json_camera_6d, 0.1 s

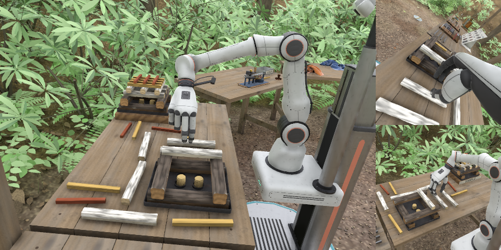R 0 41 1078, -6 91 41, -4 41 -91, 38, tips 21 37 176, 34 96 178, 9 96 178, -14 56 93, -31 55 83. Base. Camera 600, 6 -90 -42
{"arm": {"position": [0.000, 0.041, 1.078], "rotation": [0.998, 0.067, -0.010, -0.036, 0.405, -0.913], "gripper": 0.038, "thumb": [0.021, 0.037, 0.176], "index": [0.034, 0.096, 0.178], "middle": [0.009, 0.096, 0.178], "ring": [-0.014, 0.056, 0.093], "little": [-0.031, 0.055, 0.083]}, "base": [0.000, 0.000, 0.000]}

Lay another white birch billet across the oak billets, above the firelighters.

{"arm": {"position": [-0.003, 0.060, 1.106], "rotation": [0.998, 0.064, -0.010, -0.036, 0.415, -0.909], "gripper": 0.038, "thumb": [0.021, 0.037, 0.176], "index": [0.034, 0.096, 0.178], "middle": [0.009, 0.096, 0.178], "ring": [-0.014, 0.057, 0.094], "little": [-0.030, 0.056, 0.084]}, "base": [0.000, 0.000, 0.000]}
